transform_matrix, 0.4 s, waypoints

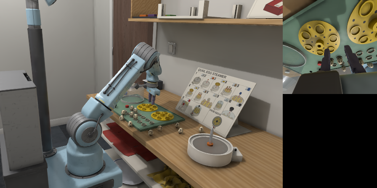R 561 253 68, -6 2 -100, -17 -98 -1, 35. Base. Camera -207 -810 514, 53 80 -30, 84 -54 4
matrix: 0.983 -0.174 -0.057 0.561 -0.173 -0.985 0.016 0.253 -0.058 -0.006 -0.998 0.068; gripper: 0.035
base: 0.000 0.000 0.000

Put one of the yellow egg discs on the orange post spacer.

matrix: 1.000 -0.030 -0.005 0.567 -0.030 -1.000 0.006 0.304 -0.005 -0.006 -1.000 0.061
